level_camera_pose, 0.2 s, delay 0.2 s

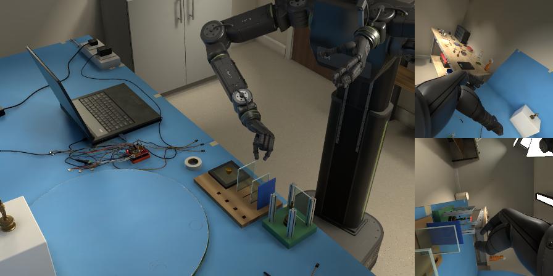R 166 964 1208, -18 69 -70, 78 -33 -53, 8, tips 13 25 105, 13 54 106, 5 37 62, -9 34 55, -18 33 50. L 294 570 1070, -92 36 -14, -19 -12 97, 81, tips 13 10 103, 18 -89 104, 3 -89 105, -11 -90 102, -24 -88 86. Base. Camera 1142, 0 59 80, 100 0 0
R542741552482569430578467447008t500500500i500500500m500500500r500500500l500500500 L573642517408536486481488597081t500500500i500500500m500500500r500500500l500500500 B500500500

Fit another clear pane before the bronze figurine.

R536745557465581453563483424008l500500499 L573643517408536486481488597081
